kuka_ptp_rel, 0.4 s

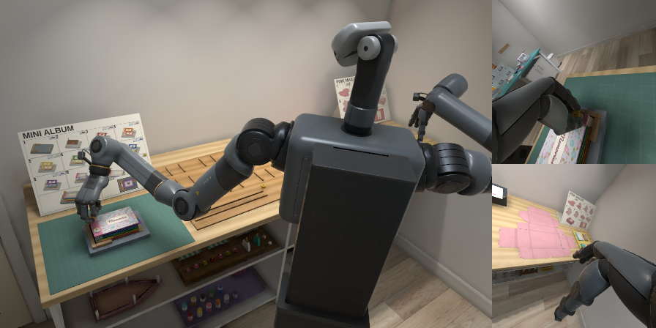R joints 27 79 -12 130 65 -82 50, 537 -281 339, 0 0 -100, 100 0 0, 96, tips 17 -13 122, 29 106 123, 6 107 125, -18 107 121. L joints -5 32 63 74 -17 -115 105, 51 740 87, 1 0 -100, 100 1 1, 14, tips 17 -31 124, 25 -60 125, 6 -63 125, -13 -41 67. Torso joints 720. Base. Camera -699 115 847, 84 15 -52, 21 -97 7

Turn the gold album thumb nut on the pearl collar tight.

R: PTP_REL {A1 -0.03, A2 0.07, A3 0.12, A4 0.19, A5 0.04, A6 -0.08, A7 0.12}
L: PTP_REL {A1 -12.08, A2 -8.52, A3 -4.21, A4 17.87, A5 6.81, A6 14.51, A7 -22.96}
L: GRIP(0.0)
L: SET_thumb({thumb_x 1.1, thumb_y -5.5, thumb_z -1.5})
L: SET_index({index_x -0.2, index_y 4.0, index_z -1.5})
L: SET_middle({middle_x 0.0, middle_y 5.7, middle_z -1.8})
L: SET_ring({ring_x 0.2, ring_y 0.0, ring_z -2.6})
